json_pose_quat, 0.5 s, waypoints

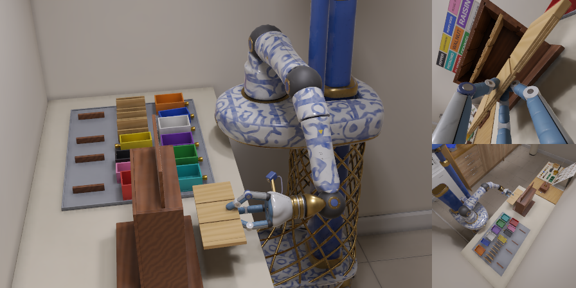R 256 574 910, 100 1 2, 2 0 -100, 4, tips 0 -16 146, 4 4 146, -7 4 145. Base. Camera 430 1881 1871, -9 -86 -50, -99 12 -3
{"arm": {"position": [0.256, 0.574, 0.910], "rotation": [0.504, -0.499, 0.493, -0.504], "gripper": 0.004, "thumb": [0.000, -0.016, 0.146], "index": [0.004, 0.004, 0.146], "middle": [-0.007, 0.004, 0.145]}, "base": [0.000, 0.000, 0.000]}

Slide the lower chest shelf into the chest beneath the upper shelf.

{"arm": {"position": [0.282, 0.586, 0.922], "rotation": [0.508, -0.499, 0.490, -0.503], "gripper": 0.018, "thumb": [0.000, 0.005, 0.134], "index": [-0.022, -0.012, 0.124], "middle": [0.018, -0.011, 0.125]}}
